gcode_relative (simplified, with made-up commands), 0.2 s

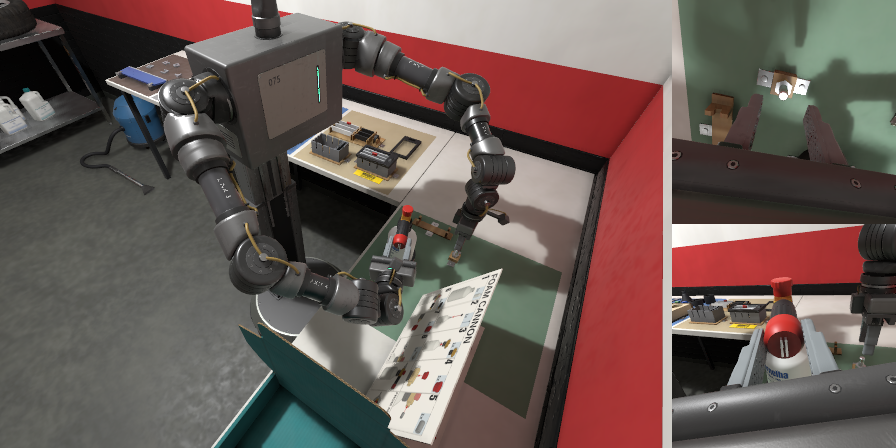R 502 5 221, -43 90 2, 90 42 15, 36. L 592 241 93, 0 0 -100, 17 -99 0, 44. Base. Camera 775 -519 907, -48 49 -73, 72 69 -1

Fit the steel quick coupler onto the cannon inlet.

T1 G91 G1 X0.0 Y0.0 Z0.0 A0.0 B0.0 C0.0 S27.0
T2 G91 G1 X0.0 Y0.2 Z-2.1
